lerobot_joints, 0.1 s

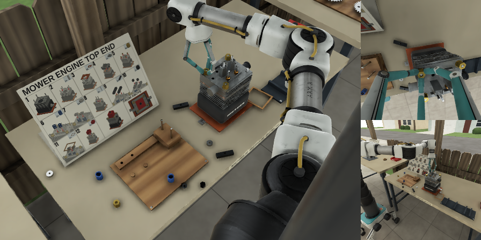R joints 84 72 -84 84 83 -100 147, 494 -621 202, -17 -11 -98, -70 -69 20, 13, tips 0 -12 198, 12 7 199, -11 7 200. Torso joints 401. Base. Camera 8 103 1024, 40 -48 -79, -77 -64 0
{"j1.pos": 83.7, "j2.pos": 71.9, "j3.pos": -84.1, "j4.pos": 83.7, "j5.pos": 83.4, "j6.pos": -99.9, "j7.pos": 147.2, "grip.pos": 8, "thumb_x.pos": 0.0, "thumb_y.pos": -12.2, "thumb_z.pos": 197.8, "index_x.pos": 12.0, "index_y.pos": 6.9, "index_z.pos": 199.4, "middle_x.pos": -10.7, "middle_y.pos": 7.4, "middle_z.pos": 199.5, "t1.pos": 401.5, "forward.pos": 0.0, "left.pos": 0.0, "turn_left.pos": 0.0}

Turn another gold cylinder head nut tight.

{"j1.pos": 82.7, "j2.pos": 71.9, "j3.pos": -82.9, "j4.pos": 84.0, "j5.pos": 82.8, "j6.pos": -100.1, "j7.pos": 169.2, "grip.pos": 0, "thumb_x.pos": 0.0, "thumb_y.pos": -11.7, "thumb_z.pos": 197.9, "index_x.pos": 9.9, "index_y.pos": 6.4, "index_z.pos": 198.9, "middle_x.pos": -9.7, "middle_y.pos": 6.0, "middle_z.pos": 199.0, "t1.pos": 401.4, "forward.pos": 0.0, "left.pos": -0.1, "turn_left.pos": 0.0}
